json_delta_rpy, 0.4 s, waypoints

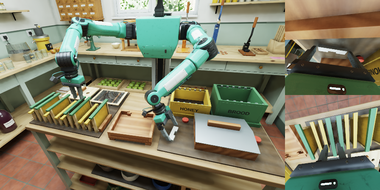R 739 -320 183, 0 0 -100, 0 -100 0, 30. L 720 198 32, 11 52 -85, -98 21 0, 110. Camera 1273 218 587, -81 -25 -52, -28 96 -4

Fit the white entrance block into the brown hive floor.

{"right": {"position": {"x": 0.2, "y": 0.2, "z": 0.2}}, "left": {"position": {"x": -0.3, "y": -0.3, "z": -3.1}}}
